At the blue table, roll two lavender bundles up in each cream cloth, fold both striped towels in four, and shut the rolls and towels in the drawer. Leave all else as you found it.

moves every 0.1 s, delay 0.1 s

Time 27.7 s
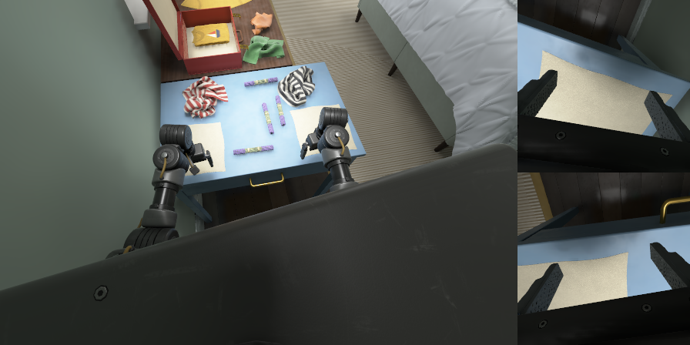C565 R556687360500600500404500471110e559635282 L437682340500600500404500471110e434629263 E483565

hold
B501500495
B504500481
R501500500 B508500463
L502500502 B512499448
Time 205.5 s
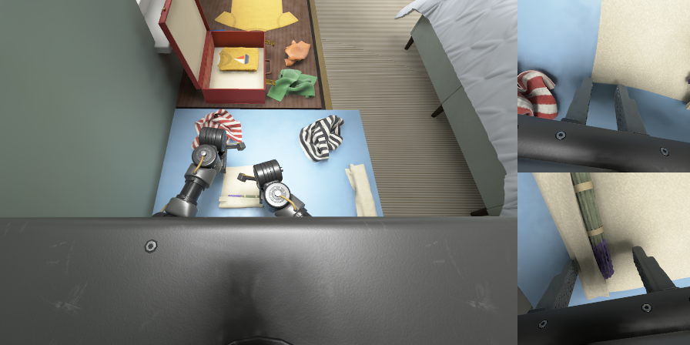C566 R504695315500600500501500600069e552636257 L461694345500600500499500400028e440633270 E500566

R500497502
R500497503
R501498503
R500497503
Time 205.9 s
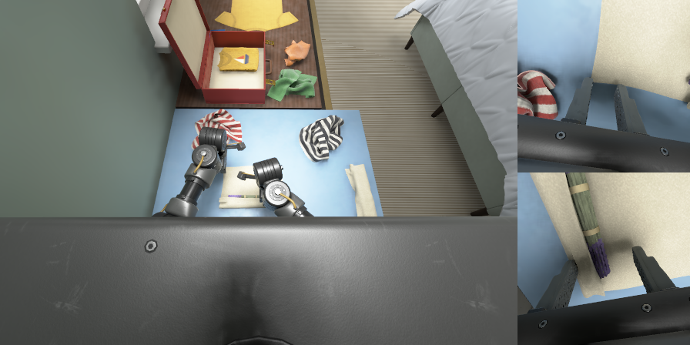C566 R504693316500600500501500600069e551636258 L461694345500600500499500400028e440633270 E500566

R500497504
R500497506
R500498507
R500499507
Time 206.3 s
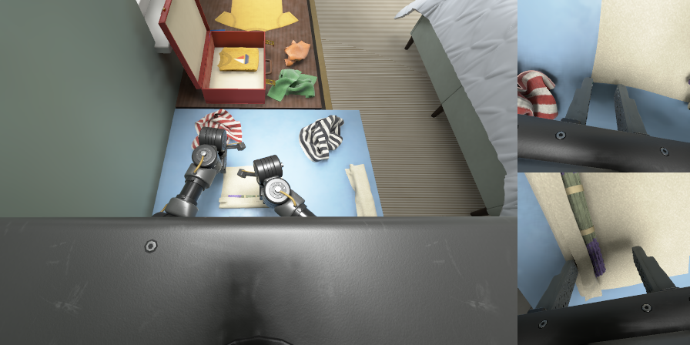C566 R504692318500600500501500600069e551636259 L461694345500600500499500400028e440633270 E500566

R500499508
R500500508
R500501508
R500502508
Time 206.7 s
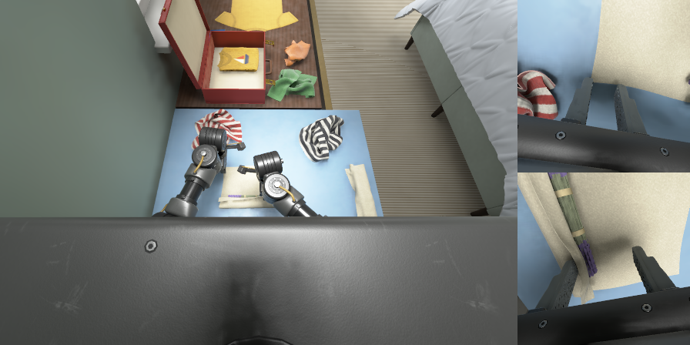C566 R504692322500600500501500600069e549635261 L461694345500600500499500400028e440633270 E500566

R500501508
hold
R500500502
hold
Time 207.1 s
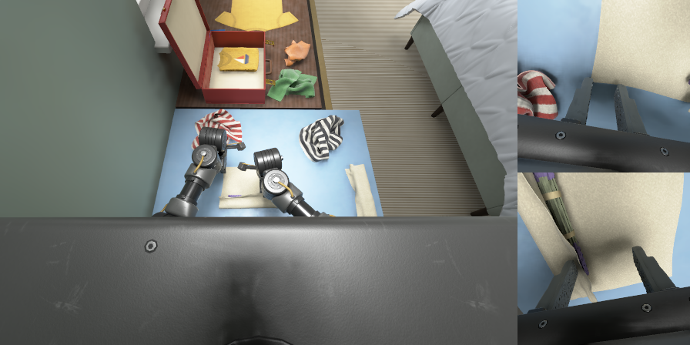C566 R504693324500600500501500600069e548635262 L461694344500600500499500400028e440633270 E500566

hold
hold
hold
hold
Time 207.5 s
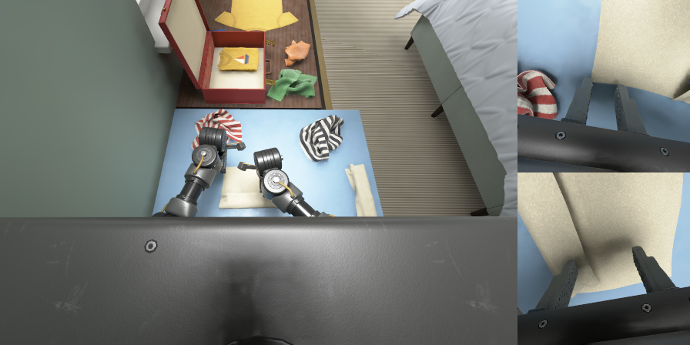C566 R504693324500600500501500600069e548635262 L461694345500600500499500400028e440633270 E500566

R500500500
hold
R503500503500500500492
R509499511
R515499519
R518499522500500500492
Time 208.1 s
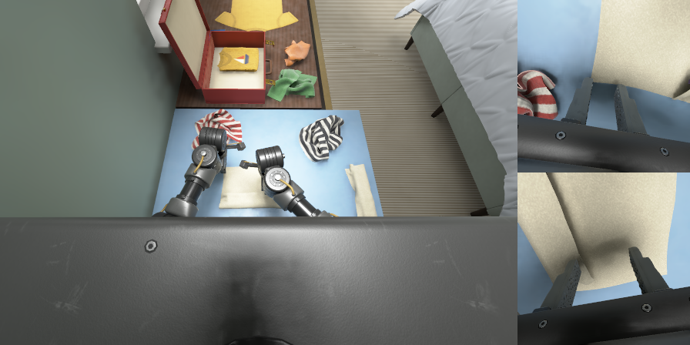C566 R506693327500600500501500600061e548635263 L461694345500600501499501400028e440633270 E500566

R518500520
R515502518500500500492
R512504516
R510505515500500500492
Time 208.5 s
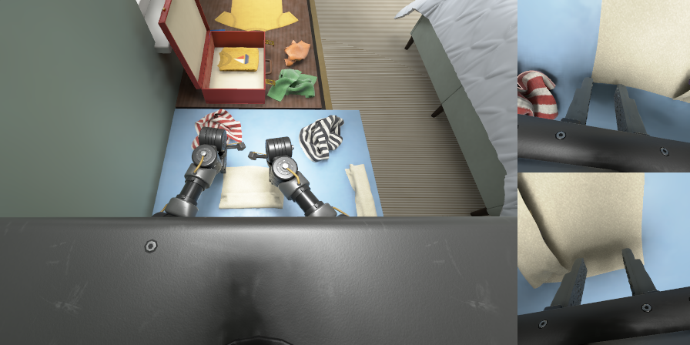C566 R513693335500600500501500600045e548634267 L461694345500600500499500400028e440633270 E500566

R510506516
R511506516501500500492
R509505513
R505502507
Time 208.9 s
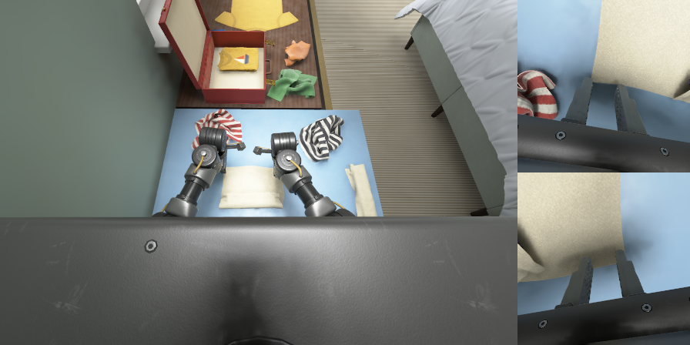C566 R518696342500600500501500600029e546632271 L461694344500600500499500400028e440633270 E500566

R501500502
hold
hold
R501506500 L501505499
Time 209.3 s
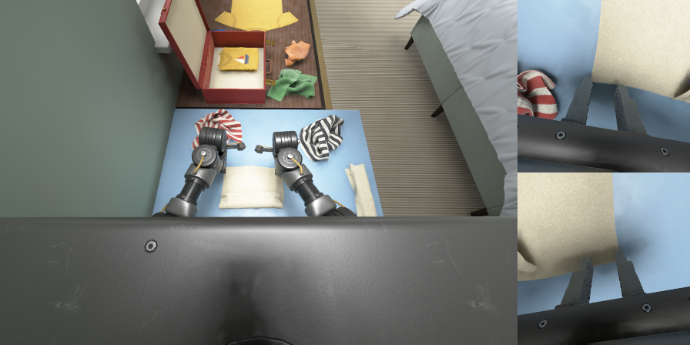C566 R518696343500600500501500600029e546632272 L461694345500600500499500400028e440633270 E500566

R501510500 L503509499
R501510500 L503512498
R500507500 L503511499
R500505500 L501509499
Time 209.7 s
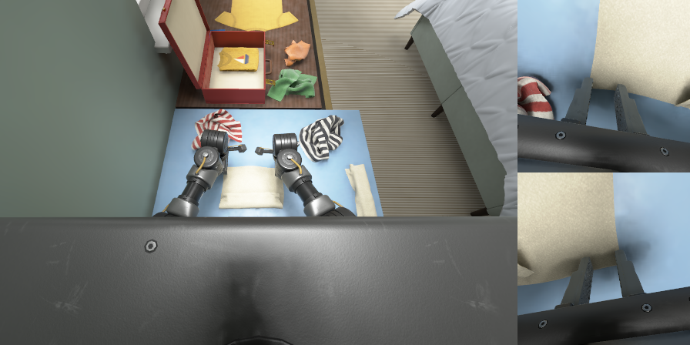C566 R518699342500600500501500600029e545632271 L462697344500600500499500400028e441633270 E500566

R500504500e502500500 L501506500
R500503500e503500500 L500505500
R501503500500500500497 L500505500
R501502500500500500496
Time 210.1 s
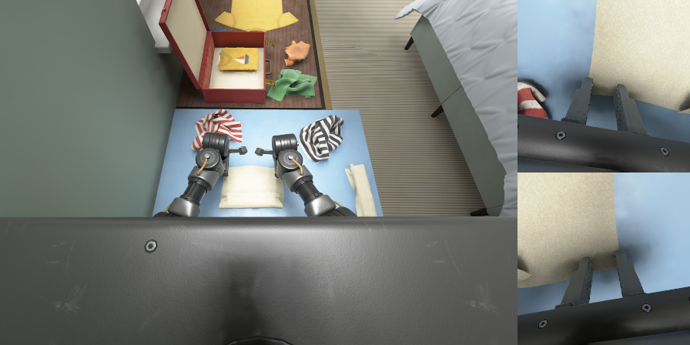C566 R518700343500600501501499600029e546632272 L463700344500600500499500400028e442633270 E500566

L500502500
R500502500500500500497
hold
R500502500500500500495 L500502500500500500494
